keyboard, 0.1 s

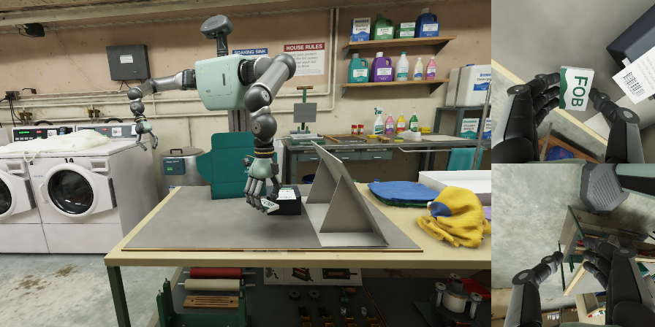R -560 221 1378, 25 94 -23, 93 -17 33, 30, tips 0 -24 145, 23 23 146, 0 23 147, -23 23 147. L 49 301 708, 0 100 0, 80 1 60, 43, tips 0 33 145, 23 -27 146, 0 -28 146, -23 -28 146. Base. Camera 1222, -1 24 97, 100 4 0

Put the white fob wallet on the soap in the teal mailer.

R> d4 r6 s27 q3 j1 L> d2 r18 w5 k1 x15
